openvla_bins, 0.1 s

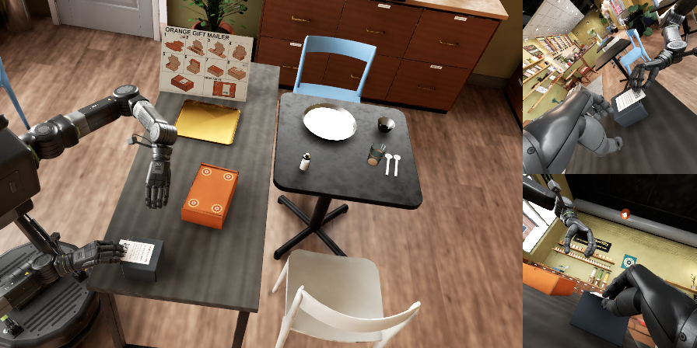R -470 247 1463, 78 8 62, 56 -52 -64, 2, tips 15 38 125, 21 53 126, 4 56 126, -12 57 122, -28 55 109. L -362 85 1496, -13 82 56, -1 -56 83, 49, tips 15 -15 124, 21 -79 126, 4 -79 125, -12 -80 121, -28 -81 109. Base. Camera 1385, 13 -66 -74

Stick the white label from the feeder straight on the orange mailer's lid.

128 128 128 128 128 128 0 128 132 126 128 126 127 128 127 128 128 128 128 128 128 128 128 128 128 128 128 128 130 128 128 128 128 128 128 128 128 128 128 128 128 128 128 128 128 128 128
